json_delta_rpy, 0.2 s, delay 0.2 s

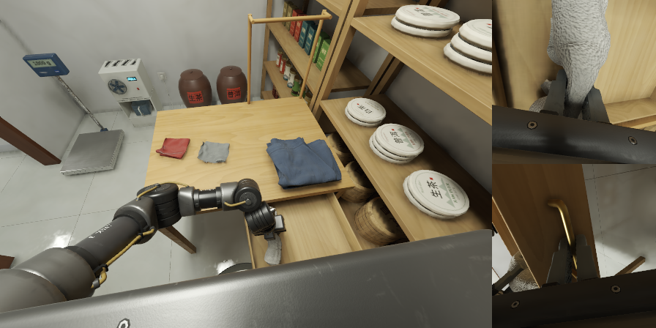R 108 -262 714, 84 0 -54, -54 -2 -84, 8. L 297 -146 787, 0 -33 -94, -8 -94 33, 19. Base. Head -9 54. Camera 122 -11 1504, 58 -9 -81, -15 -99 0

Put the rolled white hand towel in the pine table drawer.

{"right": {"grip": 0.00}, "left": {"rotation": {"roll": 0.0, "pitch": 0.0, "yaw": 0.3}, "grip": 0.16}}
